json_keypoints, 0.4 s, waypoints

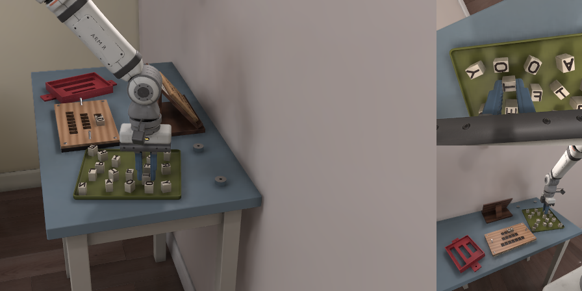R 568 -142 890, 0 0 -100, -96 26 0, 19. Base. Camera 368 -1226 1596, 28 82 -49, 95 -30 5
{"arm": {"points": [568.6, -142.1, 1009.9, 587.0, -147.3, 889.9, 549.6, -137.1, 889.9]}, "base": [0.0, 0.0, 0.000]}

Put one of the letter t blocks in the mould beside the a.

{"arm": {"points": [564.5, -125.6, 1044.0, 578.6, -128.8, 924.0, 550.6, -121.7, 924.0]}, "base": [-0.1, 0.0, 0.000]}
